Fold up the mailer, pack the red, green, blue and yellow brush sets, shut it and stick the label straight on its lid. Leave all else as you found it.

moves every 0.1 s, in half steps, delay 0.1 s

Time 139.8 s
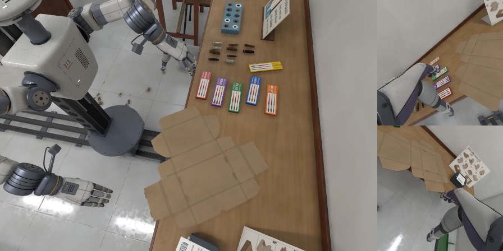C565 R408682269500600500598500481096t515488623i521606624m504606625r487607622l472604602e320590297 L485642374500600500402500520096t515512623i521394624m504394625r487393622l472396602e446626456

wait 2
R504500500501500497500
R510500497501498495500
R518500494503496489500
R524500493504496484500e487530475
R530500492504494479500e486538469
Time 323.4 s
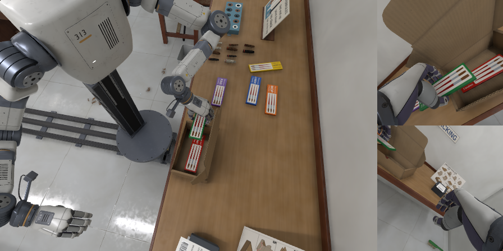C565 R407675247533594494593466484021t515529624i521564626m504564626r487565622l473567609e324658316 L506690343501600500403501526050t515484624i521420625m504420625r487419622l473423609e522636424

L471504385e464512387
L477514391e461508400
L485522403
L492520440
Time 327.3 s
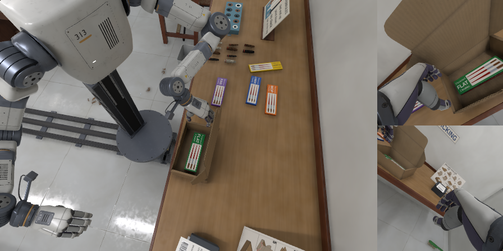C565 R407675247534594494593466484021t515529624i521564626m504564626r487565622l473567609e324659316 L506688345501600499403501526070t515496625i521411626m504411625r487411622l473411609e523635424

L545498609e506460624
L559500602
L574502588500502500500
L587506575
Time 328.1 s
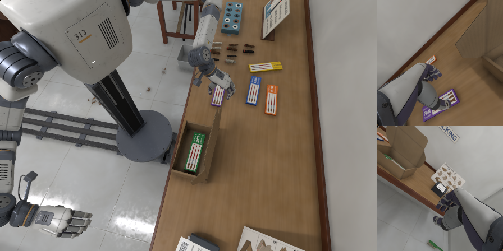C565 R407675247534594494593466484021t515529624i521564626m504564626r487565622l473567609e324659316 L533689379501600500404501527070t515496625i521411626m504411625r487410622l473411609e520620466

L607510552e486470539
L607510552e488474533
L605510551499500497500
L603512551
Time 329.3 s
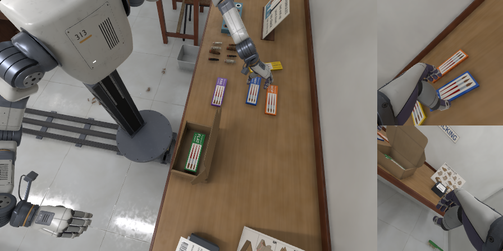C565 R408675247533594494593466484021t515529624i521564626m504564626r487565622l473567609e324659316 L581703403501600500404501528070t515496625i521411626m504411625r487410622l473411609e518617473

L500498500
L500518500500502500500
L499550502
L498568503
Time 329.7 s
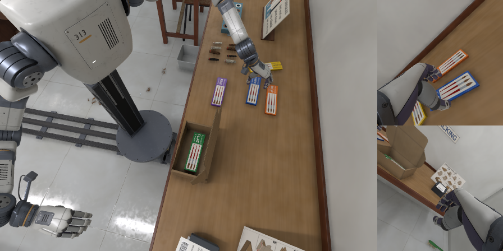C565 R407675247533594494593466484021t515529624i521564626m504564626r487565622l473567609e324659316 L581703403501600500404501528070t515496625i521411626m504411625r487410622l473411609e518617473

L498562503
L499538502e502516487
L498518499e504504491
L500504500
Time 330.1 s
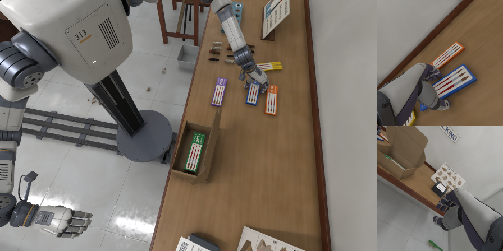C565 R407675247533594494593466484021t515529624i521564626m504564626r487565622l473567609e324659316 L581714403501600500404501529070t515496625i521411626m504411625r487410622l473411609e518622469

hold
Lt500498500i499501500m500501500r500503500l499500500
Lt500493500i499503500m500502500
Lt500498500i500502500
Lt500496500i500502500m500502500
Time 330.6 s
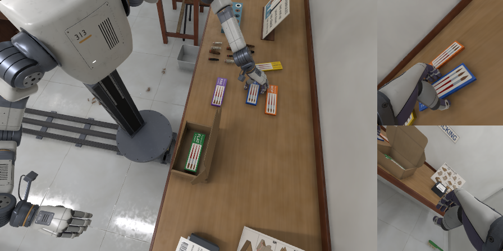C565 R407675247533594494593466484021t515529624i521564626m504564626r487565622l473567609e324659316 L581715403501600500404501529067t515493625i521412626m504412625r487412622l473412610e519622469

Lt500492500i500505500m500504500r500503500l500501499
Lt500487499i500507500m500505500
Lt500501500i500499500m500501500
Lt500506500i500498500m501500500
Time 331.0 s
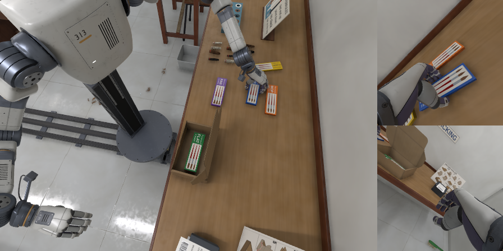C565 R407675247533594494593466484021t515529624i521564626m504564626r487565622l473567609e324659316 L581715403501600500404501529054t515485625i521417626m504416625r487415622l473416610e519622469

Lt500507500m500499500
hold
Lt500498500m500501500r500503500l499499498
Lt500492500i500503500m500502500
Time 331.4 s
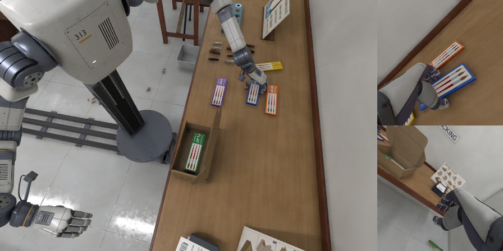C565 R407675247533594494593466484021t515529624i521564626m504564626r487565622l473567609e324659316 L581715403501600500404501529061t515491624i521415626m504416625r487415622l474417611e519622469

Lt500498500i500501500m500501500
Lt500493500i500504500m500503500
Lt501489499i500507500m500505500r500503500l500503500
Lt501486498i500508499m500505499r500505500l500505500
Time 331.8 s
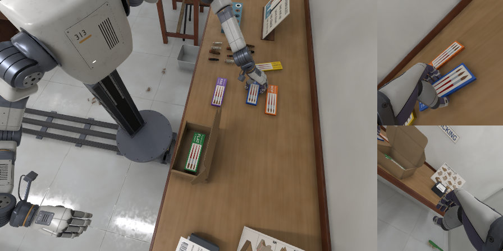C565 R407675247533594494593466484021t515529624i521564626m504564626r487565622l473567609e324659316 L581715403501600500404501529055t515487625i521417626m504417625r487418622l473416609e519622469

L500498500
L500496500t500486498i500509499m500506499r500502500l500505500
L497476498
L488444497
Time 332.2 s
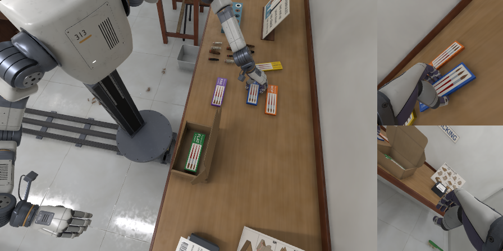C565 R407675247533594494593466484021t515529624i521564626m504564626r487565622l473567609e324659316 L581715403501600500404501529050t516484624i521420625m504420625r487420622l473421609e519622469

L473416494
L451404487
L427416480
L407438474
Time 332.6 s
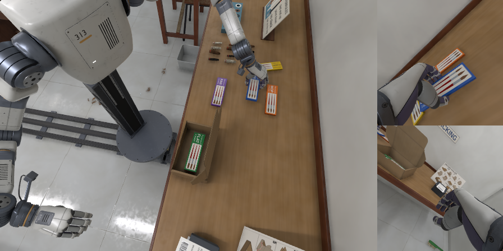C565 R407675247533594494593466484021t515529624i521564626m504564626r487565622l473567609e324659316 L576701402502600500404502528050t516485624i521420625m504420625r487420622l473424609e517616475

L392464471
L386482470500498500500
L384488468e501502498
L382490467
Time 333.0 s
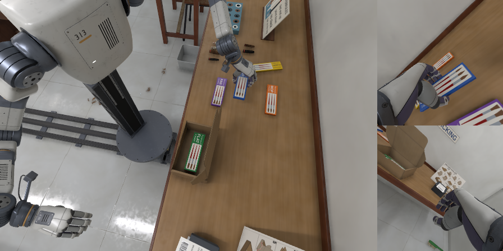C565 R407675247534594494593466484021t515529624i521564626m504564626r487565622l473567609e324659316 L557692397502600500404502528050t516485624i521420625m504420625r487420622l473424609e514613480

L383490466501498503500
L382492465
L385494457
L392494445500498500500
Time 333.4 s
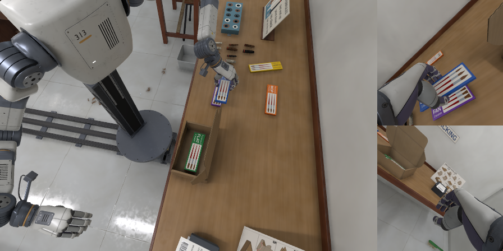C565 R407675247533594494593466484021t515529624i521564626m504564626r487565622l473567609e324659316 L534690390502600500404502527050t516485624i521420625m504420625r487420622l473424609e516616477

L409496427t499486498r501502499e530554407
L431498406e532556384
L449500392e526554371
L461502382e518550365
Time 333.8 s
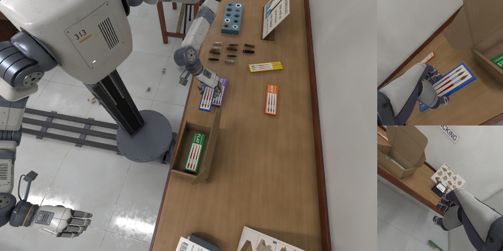C565 R407675247533594494593466484021t515529624i521564626m504564626r487565622l473567609e324658316 L516689377502600499403502526050t515485624i521420625m504420625r488420621l473424609e521626460

L468502382e507542367
L469502381e498536369
L469502381e489530372
L468502382e481524377
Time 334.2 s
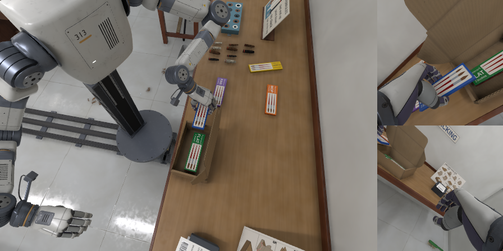C565 R407675247533594494593466484021t515529624i521564626m504564626r487565622l473567609e324659316 L509690355502600500403502526050t515485624i521420625m504420625r488420621l473424609e523635435

L469502381e474518380
L469502381e468512382
L472508383e462510391
L480518393e459508406
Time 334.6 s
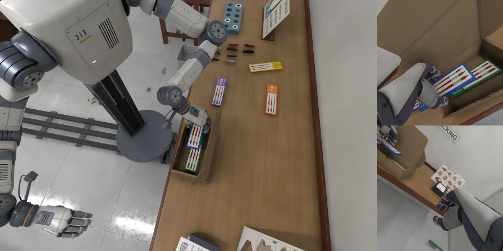C565 R407675247533594494593466484021t515529624i521564626m504564626r487565622l473567609e324659316 L503690332501600500403501526050t515485624i521420625m504420625r488420621l473424609e518639411

L489522418e466508432
L496514456e482504466
hold
hold
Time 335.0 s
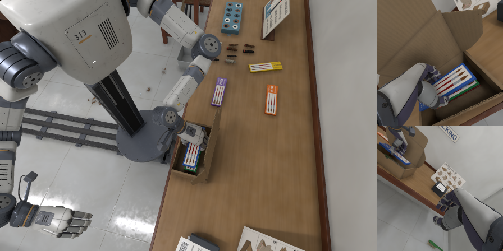C565 R407675247533594494593466484021t515529624i521564626m504564626r487565622l473567609e324659316 L500693315501600500403501526050t515485624i521420625m504420625r488420621l473424609e512640397

hold
hold
hold
L504528501
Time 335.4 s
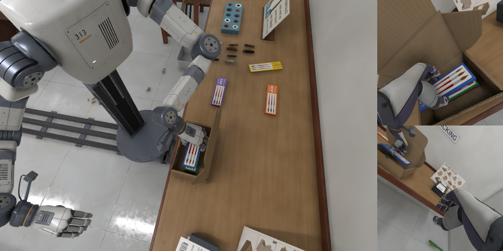C565 R407675247533594494593466484021t515529624i521564626m504564626r487565622l473567609e324659316 L500693315502600500403502526050t515485624i521420625m504420625r488420621l473424609e512640397

L507554500
L507566500
L504554498
L500542500e491512499
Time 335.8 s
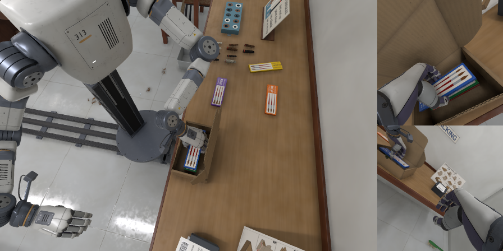C565 R407675247533594494593466484021t515529624i521564626m504564626r487565622l473567609e324659316 L501701315501600500403501526050t515485624i521420625m504420625r488420621l473424609e510643398

L498530499t500489499i500505500m500503500r500501500
L500516500t500496500i500502500m500501500
Lt500501500i500499500m500499500r500499500l500499500
L500500500t500502500i500498500m500498500r500498500l500498500
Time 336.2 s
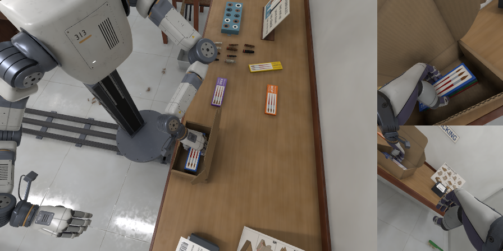C565 R407675247533594494593466484021t515529624i521564626m504564626r487565622l473567609e324659316 L501708315502600500403502526051t515485625i521420626m504420625r488420621l473424609e509645397

Li500499500m500499500
Lt500502500i500498500m500497500r500497500l500497500
Lt500503500i500497500m500497500l500497500
Lt500503500i500498500m500499500l500496500
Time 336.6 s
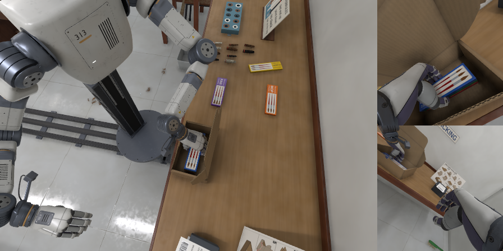C565 R407675247533594494593466484021t515529624i521564626m504564626r487565622l473567609e324659316 L501708315502600500403502526055t515488625i521418626m504418625r488417621l473421609e509645398

Lt500505500i500497500m500497500r500497500l500493501
Lr500497500
Lt500502500l500498500
Ll500498499
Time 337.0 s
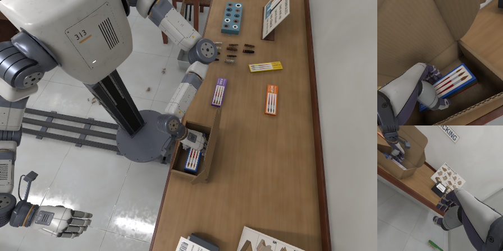C565 R407675247533594494593466484021t515529624i521564626m504564626r487565622l473567609e324659316 L501708315502600500403502526064t515493625i521414626m504414625r488414621l473413610e509645397

L500494500t500501500i500498500m500498500r500498500l499496499
L500468500l500498500
L498434503t500502500i500498500r500498500l500499500
L492408512500498500500l500499500e524468504
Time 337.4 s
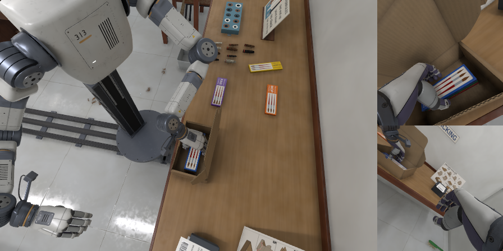C565 R407675247533594494593466484021t515529624i521564626m504564626r487565622l473567609e324659316 L501704315502600500403502526067t515494625i521412626m504412625r488412621l473410609e509645398

L490406529500494500500e527468511
L501432563498484499500e527482535
L516466595498476499500i500499500m500499500r500499500e527498564
L527490614498470499500e527508583
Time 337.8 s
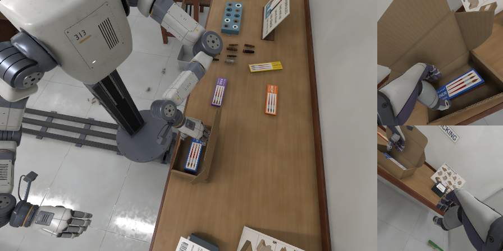C565 R407675247534594494593466484021t515529624i521564626m504564626r487565622l473567609e324659316 L500689323502600499402503519068t515495625i521412626m504412625r488411621l473410609e514640400

L532496618498470499500t500501500e523506588
L532496618499468497500l500498499
L531496616499468497500
L533496616499468497500e512498594
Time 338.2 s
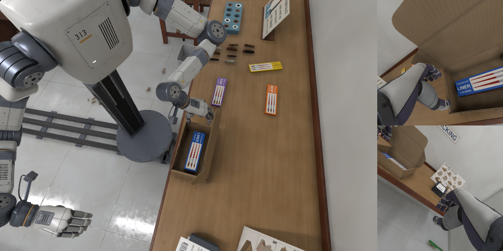C565 R407675247534594494593466484021t515529624i521564626m504564626r487565622l473567609e324659316 L506687345504600498400504499070t515495625i521411626m504411625r488410621l473411609e519641417

L539498615499468497500l499497499e515482594
L549498610499464497500e516472592
L557500603498462496500e509472588
L567502590498460496500e503476582
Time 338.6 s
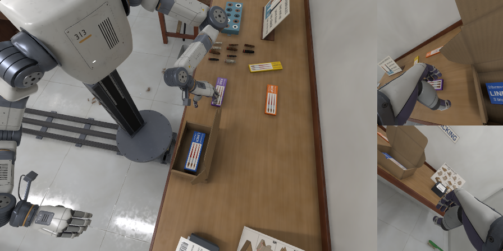C565 R407675247534594494593466484021t515529624i521564626m504564626r487565622l473567609e324659316 L515687367506600498403506477070t515496625i521411626m504411625r488410621l473410609e521638435

L574504580498460496500e498478571
L579506572498458496500e497480563
L580506570498458496500e495480554
L582506569498458496500e494482549
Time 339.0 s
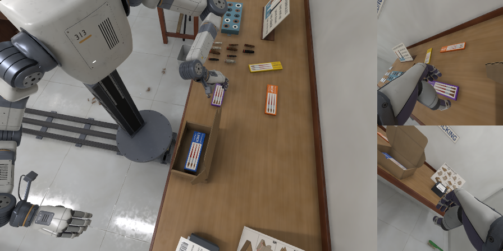C565 R407675247534594494593466484021t515529624i521564626m504564626r487565622l473567609e324659316 L529688383510600498413507451070t515496625i521411626m504411625r488410621l473410609e521634450

L583504567498458496500e494482544
L583504567497458493500e494482537
L581504566497458493500e495482533
L582506569497460493500
